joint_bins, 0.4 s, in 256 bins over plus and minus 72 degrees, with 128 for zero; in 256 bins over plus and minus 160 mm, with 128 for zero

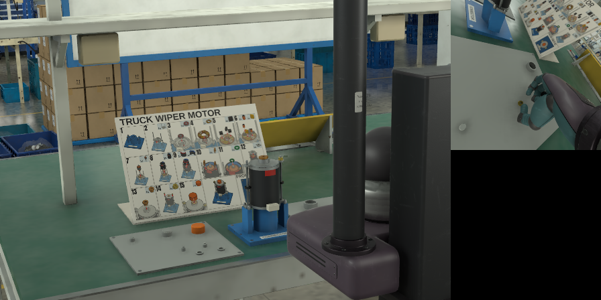R joints 69 91 77 61 -48 60 -70, 594 -280 17, 1 1 -100, 67 74 2, 12, tips 17 28 107, 17 66 108, 7 43 74, -10 40 66, -21 39 59. Torso joints 695. Base. Camera -1074 771 662, 90 -36 -24, -38 -93 -3

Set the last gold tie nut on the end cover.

127 131 127 125 128 127 124 31 128 128 128 128 128 128 128 128 128 128 128 128 128 128 128 128 128 128 128
